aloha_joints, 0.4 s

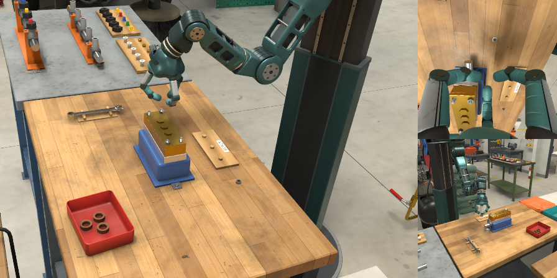R joints 32 23 106 -17 -93 -161, 441 -266 115, -4 0 -100, -54 84 2, 24, tips 0 -20 136, 18 10 137, -18 10 136. Torso joints 757. Base. Camera 1417 469 807, -72 -43 -55, -56 82 9
[0.555, 0.399, 1.849, -0.299, -1.627, -2.818, 0.16, 0.000, -0.020, 0.136, 0.018, 0.010, 0.137, -0.018, 0.010, 0.136, 0.757, 0.000, 0.000, 0.000]

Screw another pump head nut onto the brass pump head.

[0.706, 0.263, 1.778, -0.206, -1.377, -2.862, 0.17, 0.000, -0.020, 0.136, 0.018, 0.010, 0.136, -0.018, 0.010, 0.136, 0.757, 0.000, 0.000, 0.000]
